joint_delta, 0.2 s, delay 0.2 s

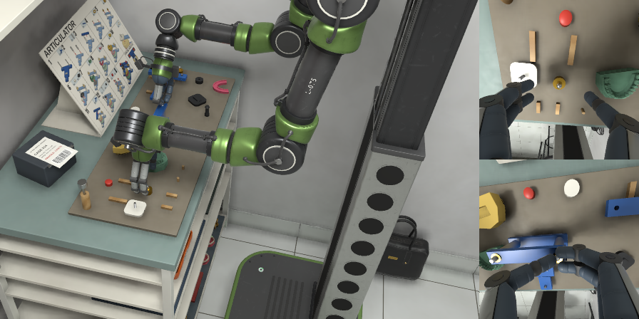R joints 1 10 80 43 -90 88, 530 -147 950, 2 5 -100, 1 -100 -5, 0, tips 0 -12 130, 12 4 130, -12 5 130. L joints -1 3 86 40 -88 90, 477 142 928, 0 0 -100, 1 -100 0, 77, tips 0 48 145, 12 -46 147, -12 -47 147. Torso joints 831. Base. Camera 102 1089 1947, 10 -72 -68, -97 -21 8

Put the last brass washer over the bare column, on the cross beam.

R500500500500500500511t500495500i500511501m500510501 L500500500500500500475t500486500i500513500m500513500 B500500500
